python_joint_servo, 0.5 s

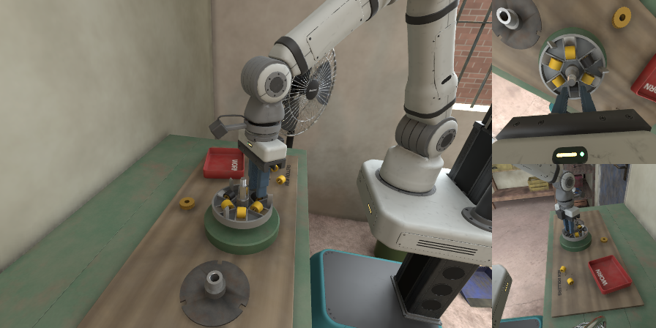R joints -36 23 104 0 53 -4, 475 300 106, 0 0 -100, 64 -77 0, 23. Torso joints 397. Camera 416 734 413, 17 -85 -50, -98 -22 3
arm.servo_j([-0.624, 0.403, 1.809, 0.001, 0.924, -0.069])
arm.gripper.move(0.023)
torso.move(0.397)

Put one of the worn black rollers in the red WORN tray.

arm.servo_j([-0.623, 0.422, 1.822, 0.004, 0.892, -0.074])
